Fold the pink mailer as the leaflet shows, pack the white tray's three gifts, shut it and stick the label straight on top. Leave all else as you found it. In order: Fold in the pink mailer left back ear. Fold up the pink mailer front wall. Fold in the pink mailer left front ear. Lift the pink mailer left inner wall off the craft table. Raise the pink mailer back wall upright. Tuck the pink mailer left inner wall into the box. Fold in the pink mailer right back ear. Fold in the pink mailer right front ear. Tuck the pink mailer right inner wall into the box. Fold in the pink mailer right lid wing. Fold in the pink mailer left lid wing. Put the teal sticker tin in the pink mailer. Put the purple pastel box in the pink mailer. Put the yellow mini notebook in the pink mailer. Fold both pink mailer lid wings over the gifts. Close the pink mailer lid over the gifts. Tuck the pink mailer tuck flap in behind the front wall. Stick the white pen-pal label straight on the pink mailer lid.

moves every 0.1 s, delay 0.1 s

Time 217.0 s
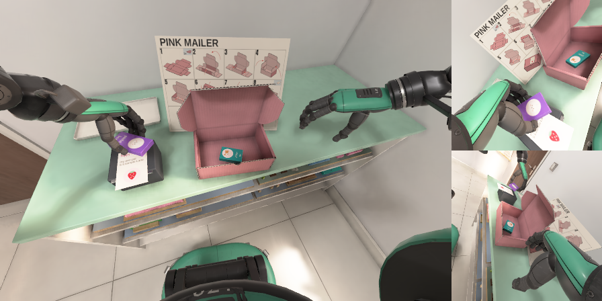C554 R567574318484599506408483534081t516499625i521595625m504594626r487595622l472596607e625556236 L446577307507599486469489406045t516485625i521425625m504424625r488425622l473412610e385567234 E492542

L554504480497502500500
L555503487
L557502496501497499500
L557501504503494498500
L557501510505493498500
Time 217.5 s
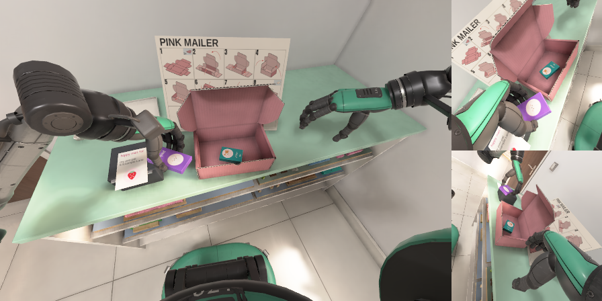C554 R567574318484599506408483534081t516499625i521595625m504594626r487595622l472596607e625556236 L473579298506598483466486407045t516485625i521425625m504424625r488425622l473412610e397574250 E492542

L556501513506494498500
L555501518507495498500
L552501523507495498500
L546505527507495498500
L537511529506496498500
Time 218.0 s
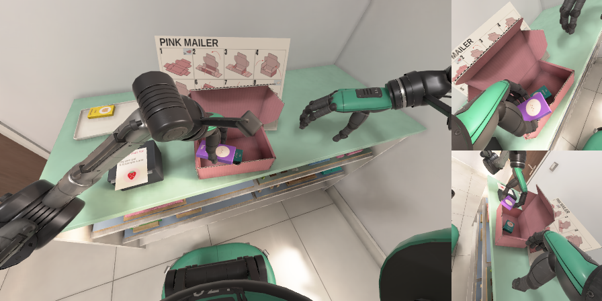C554 R567574318484599506408483534081t516499625i521595625m504594626r487595622l472596607e625556235 L501580306510599493475496403045t516485625i521425625m504424625r488425622l473412610e419576266 E492542

L521523529504498498500
L506534527
L497542519
L496542510e490510486
L497535503501500500500
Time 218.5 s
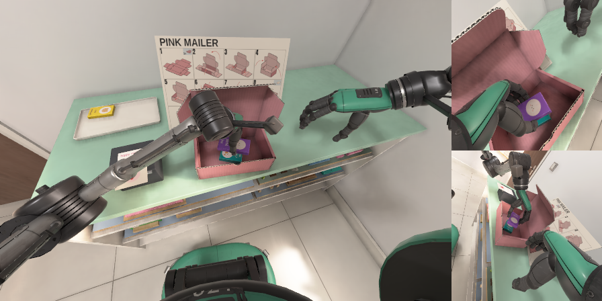C555 R567574318484599506408483534081t516499625i521595625m504594626r487595622l472596607e625556235 L511592319512599499479502402045t516485625i521425625m504424625r488425622l473412610e426579267 E492542

L498524501t499482497m500504500
L499512500
hold
hold
L497501499t499487498i499507500m500503500r500502500
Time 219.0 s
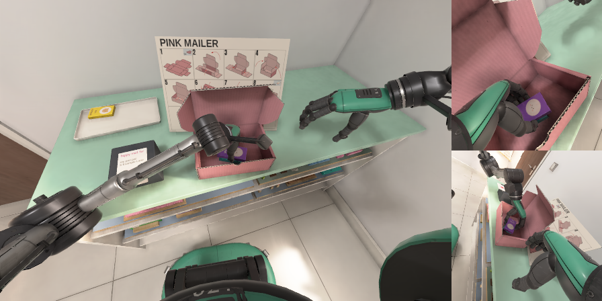C554 R567574318484599506408483534081t516499625i521595625m504594626r487595622l472596607e625556236 L511603320512599500479503402045t515485625i521425625m504424625r488425621l473412610e424581264 E492542

L496500498t500496500i500502500m500501500r500501500
L496500498t500501500i500500499m500499500r500499500
Lt500502500i500499500
Lt500502500i500498500m500498500r500498500l500498499
L500496500t500502500i500498500m500497500r500497500l500497499
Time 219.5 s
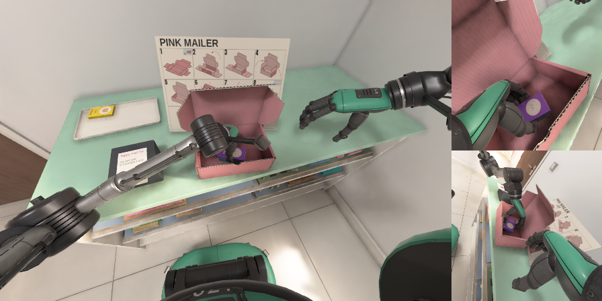C554 R567574318484599506408483534081t516499625i521595625m504594626r487595622l472596607e625556235 L510603320512599500479502402049t516487625i521423625m504423625r488423622l473412610e423581263 E492542

L501479498t500505500i500495500m500494500r500493500l500493498
L501461495t499508500i500490500m500490500r500489500l500492497
L503453487l499492497
L501456479l499496498
L491466472498501501500l500499500e497492507
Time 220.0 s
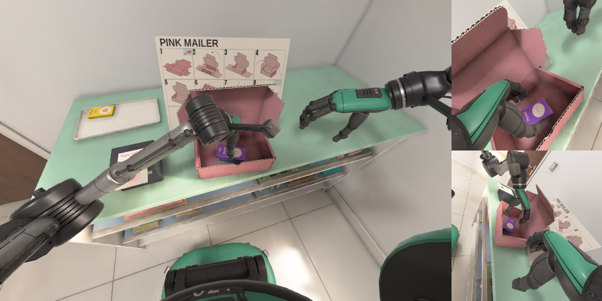C554 R567574318484599506408483534081t516499625i521595625m504594626r487595622l472596607e625556235 L510588316512599500479503402067t515495625i521413625m504412625r488412622l472403606e425579267 E492542

L477477469495502501500l500501501e484495498
L461489470493504502500l500502501
L451495472492505502500t500499500l500503501
L445499475491505503500l500503501e455497473
L443499479492506503500l500503501e447485471
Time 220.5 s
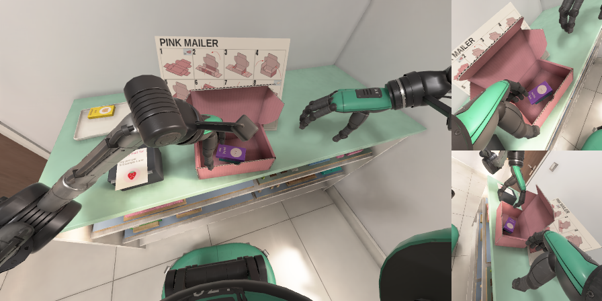C554 R567574318484599506408483534081t516499625i521595625m504594626r487595622l472596607e625556235 L494580302510599491474494404068t515495625i521412625m504412625r488411622l473407608e416577264 E492542

L442499485493507502500e445479466
L440499490494507502500l500502501
L440498497496505501500
L441497505
L443496514501497500500
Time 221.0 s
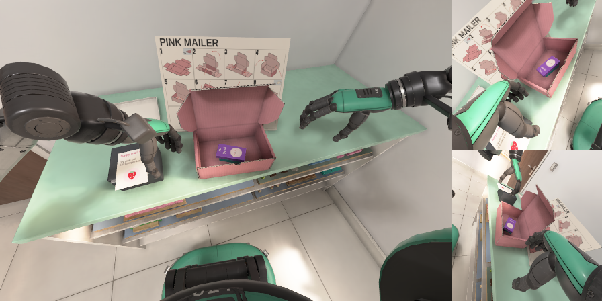C555 R567574318484599506408483534081t516499625i521595625m504594626r487595622l472596607e625556235 L465579296506598482465485408068t515495625i521412625m504412625r488411622l472410609e391569245 E492542

L444495521503494500500e479484466
L445495525504492499500l500499500e485487471
L446497527504492499500
L450499531504491500500
L453502535504490500500
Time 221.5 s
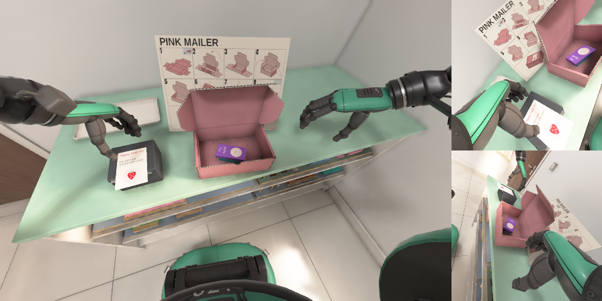C555 R567574318484599506408483534081t516499625i521595625m504594626r487595622l472596607e625556235 L438577308510599487475490404068t515495625i521412625m504412625r488411622l473410609e380560228 E492542

L456504539503489500500
L458506542503488500500
L459506543503488501500
L459506543503489501500
L458506543503489501500
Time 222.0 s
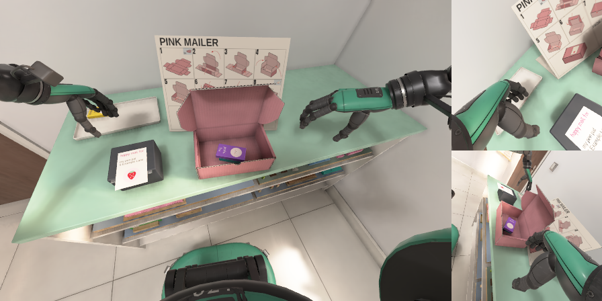C555 R567574318484599506408483534081t516499625i521595625m504594626r487595622l472596607e625556235 L416579328511599494494495400068t515495625i521412625m504412625r488411622l473410609e381561232 E492542

L459507543503488500500
L459507543503488500500
L460507543503488501500
L459506543504488501500
L461507542504489501500
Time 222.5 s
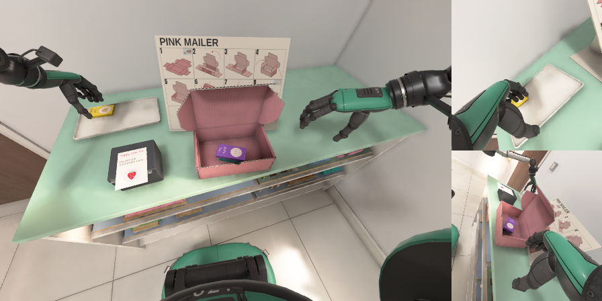C555 R567574318484599506408483534081t516499625i521595625m504594626r487595622l472596607e625556235 L395583350512599500513498401068t515495625i521412625m504412625r488411622l473410609e387562245 E492542

L465513539503491501500
L473520534502492501500
L483532527
L492537520
L498528511
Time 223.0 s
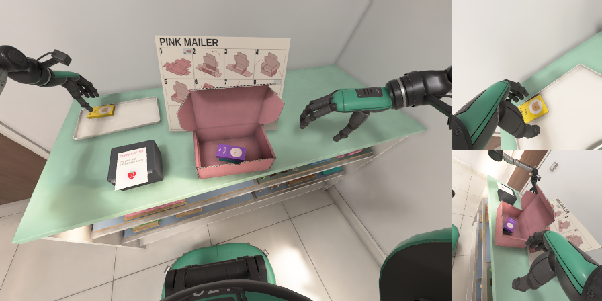C555 R567574318484599506408483534081t516499625i521595625m504594626r487595622l472596607e625556235 L381593367512599504526501403068t515495625i521412625m504412625r488411622l473410609e395560259 E492542

L501511505
hold
hold
hold
L500507501
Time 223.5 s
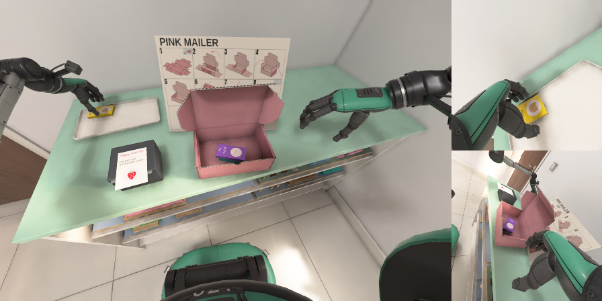C555 R567574318484599506408483534081t516499625i521595625m504594626r487595622l472596607e625556235 L380598369511599505526502403068t515495625i521412625m504412625r488411622l473410609e398561261 E492542

L500514502
L500516501
L500510501
L500505500
hold
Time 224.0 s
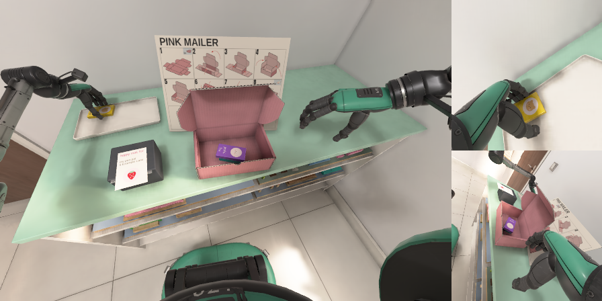C555 R567574318484599506408483534081t516499625i521595625m504594626r487595622l472596607e625556235 L380603370511599505526502403068t515495625i521412625m504412625r488411622l473410609e399562261 E492542

hold
L501501498
L501501496
L501502494
L501503494
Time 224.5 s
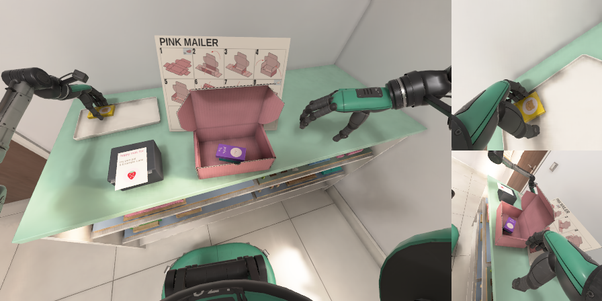C555 R567574318484599506408483534081t516499625i521595625m504594626r487595622l472596607e625556235 L381604369511599506526503403068t515495625i521412625m504411625r488411622l473410609e398563261 E492542

L501505494
L502506494m500502500
L502507493499500500500
L501508492
L500508494m500505501
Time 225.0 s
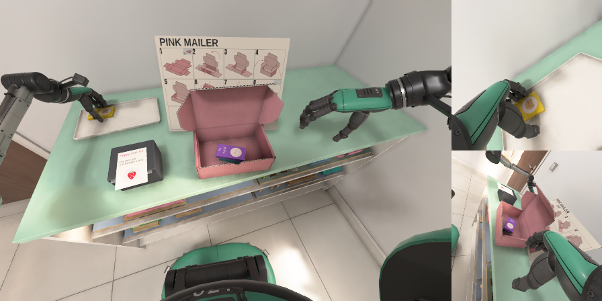C554 R567574318484599506408483534081t516499625i521595625m504594626r487595622l472596607e624556236 L381604367510599507526504403069t515495625i521412625m504409625r488411622l473410609e396565257 E492542

hold
Lm500506501
hold
hold
hold
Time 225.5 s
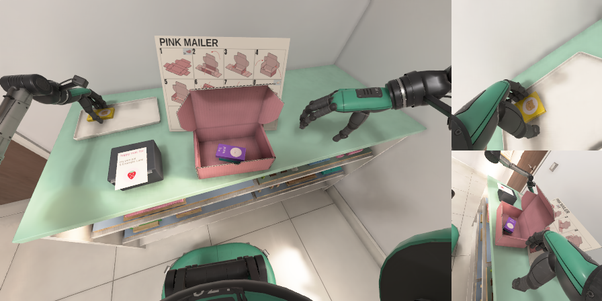C554 R567574318484599506408483534081t516499625i521595625m504594626r487595622l472596607e624556236 L381604366510599507526505403068t515495625i521412625m505412624r488411622l473410609e396566256 E492542

Lm499503502
Lm499502502
Lm499501502
Lm499500501
L500505499m499499501
L500500500
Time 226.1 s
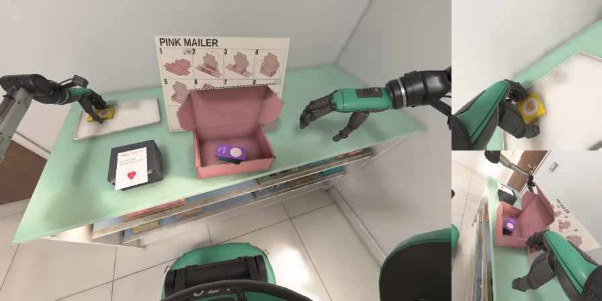C554 R567574318484599506408483534081t516499625i521595625m504594626r487595622l472596607e624556236 L381604366510599507526504403067t515495625i521412625m504414625r488411622l473410609e396566256 E492542

L499497502m499498501
L498498505m499498501
L499500505m500498501
L500503503m501499500
L499506501m501500499
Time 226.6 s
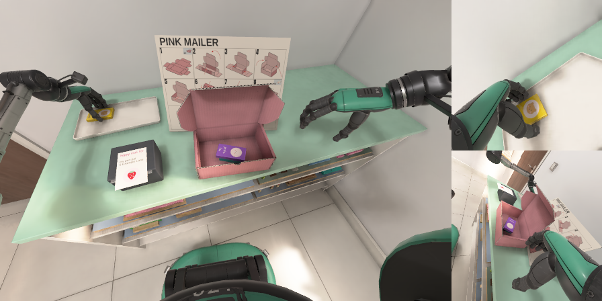C555 R567574318484599506408483534081t516499625i521595625m504594626r487595622l472596607e625556235 L381604367511599505526502403068t515494625i521412625m503412626r488411622l473410609e397564258 E492542

L499507500
L500506500
hold
hold
L500501499i500504500m500503500r500503500l500502500
L500500499t500497499i500506500m500505500r500505500l500504500
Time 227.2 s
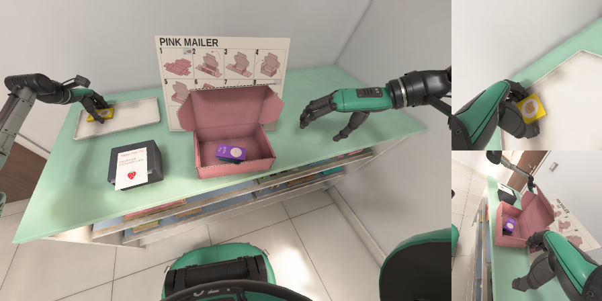C555 R567574318484599506408483534081t516499625i521595625m504594626r487595622l472596607e625556236 L381606367511599505526502403068t515494625i521412625m504412625r488411622l473410609e398565258 E492542

Li500506500r500505500l500503500
L500500499t500496500i500505500m500505500r500505500l499499499
Lt500494500i500505500m500505500r500505500l499497498
L500500499i500505500m500505500r500505500l499497498
Lt501500500i500500501m500505500r500505500l499492498
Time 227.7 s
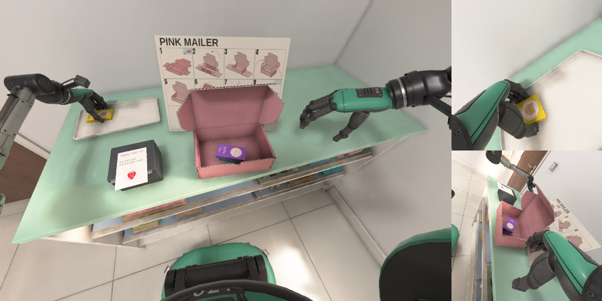C555 R567574318484599506408483534081t516499625i521595625m504594626r487595622l472596607e625556235 L381606367511599505526502403056t515490624i521419625m504418625r488418622l474417611e397565258 E492542

Lt500496500i500501500m500501500r500501500
Lt500488500i500505500m500501500r500501500
Lt500481498i500509499m500502499r500501500
Lt500481498m500503499
Lt500481497i500510498m500505499r500503499l500501500
L500497500m500506499
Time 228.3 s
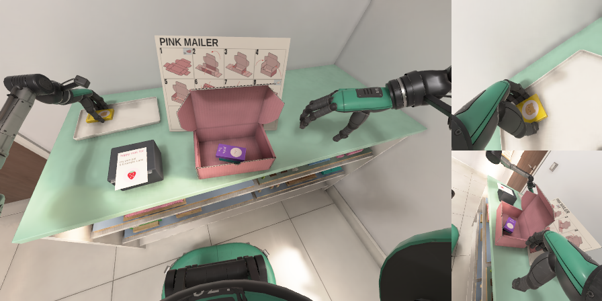C555 R567574318484599506408483534081t516499625i521595625m504594626r487595622l472596607e625556235 L381606367511599505526502403054t516488624i521420626m504420625r488420622l472410609e397565258 E492542

L501482498i500511499
L501465497r500502500l500501500
L503451493
L507449488500501500500e487486493
L518460478499505500500t499482498l500502500
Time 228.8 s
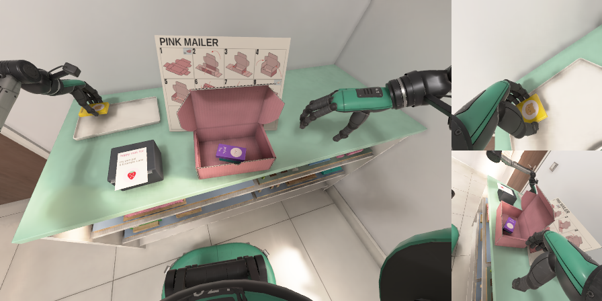C555 R567574318484599506408483534081t516499625i521595625m504594626r487595622l472596607e625556235 L382595365511599505526502403053t515488624i521421626m504420625r488420622l473412609e395563257 E492542

L530476469498509500500
L540490462497512500500
L543493460497513499500
L544494459496513499500l500501500
L544493459496513499500
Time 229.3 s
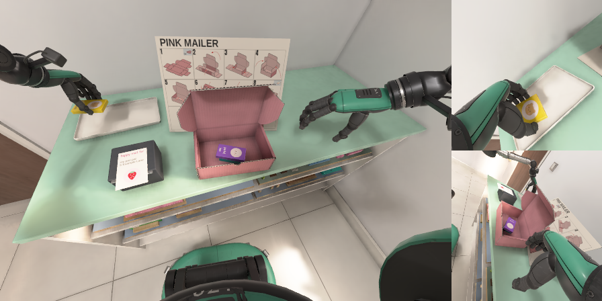C554 R567574318484599506408483534081t516499625i521595625m504594626r487595622l472596607e625556235 L396583350511599502512501401053t514489624i521421626m504420625r488419622l473414609e388563245 E492542

L545494459496513500500
L545494460497514500500
L545494460497514499500t501481498l500501500
L544494459496513499500
L544494459496513499500
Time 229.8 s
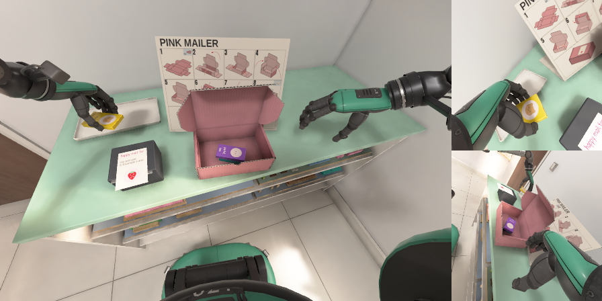C554 R567574318484599506408483534081t516499625i521595625m504594626r487595622l472596607e625556235 L418580330510599495489496401053t514489624i521421626m504420625r488419622l473415609e383563235 E492542

L545494460496513499500
L546496462496512500500
L549499465496510500500l500501500
L552502469496508500500
L553503472496506500500
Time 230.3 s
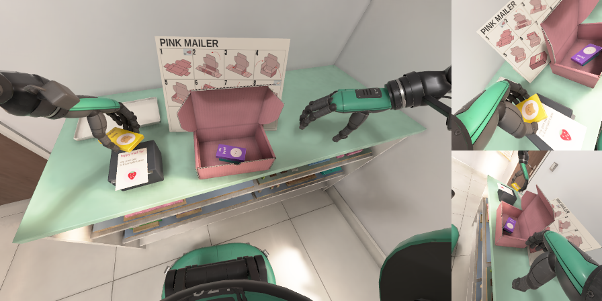C554 R567574318484599506408483534081t516499625i521595625m504594626r487595622l472596607e625556236 L441578310508599488470491405053t515488624i521421626m504420625r488419622l473416609e383563232 E492542

L554504475496504501500
L555504478497503501500
L557504488499499500500
L558502498502496499500
L559501505504494498500
